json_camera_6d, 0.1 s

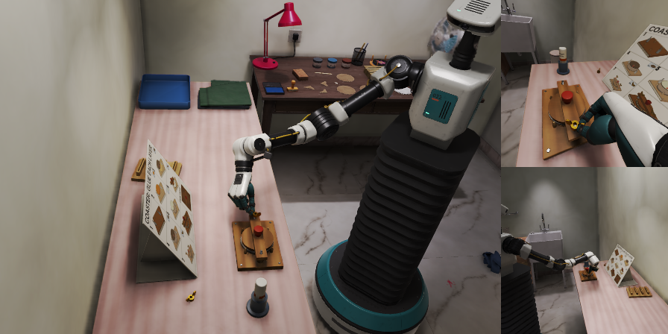R 2 153 1442, 33 87 37, -51 49 -70, 0, tips 16 42 124, 16 54 125, 6 45 63, -10 43 56, -22 42 50. Base. Camera 1079, 8 -79 -61
{"arm": {"position": [0.002, 0.153, 1.442], "rotation": [0.792, -0.041, -0.609, -0.514, 0.493, -0.702], "gripper": 0.000, "thumb": [0.016, 0.042, 0.124], "index": [0.016, 0.054, 0.125], "middle": [0.006, 0.045, 0.063], "ring": [-0.010, 0.043, 0.056], "little": [-0.022, 0.042, 0.050]}, "base": [0.000, 0.000, 0.000]}

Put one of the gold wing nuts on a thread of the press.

{"arm": {"position": [0.003, 0.154, 1.442], "rotation": [0.792, -0.040, -0.610, -0.515, 0.493, -0.701], "gripper": 0.000, "thumb": [0.022, 0.068, 0.112], "index": [0.022, 0.027, 0.111], "middle": [0.006, 0.045, 0.063], "ring": [-0.010, 0.043, 0.055], "little": [-0.021, 0.042, 0.050]}, "base": [0.000, 0.000, 0.000]}
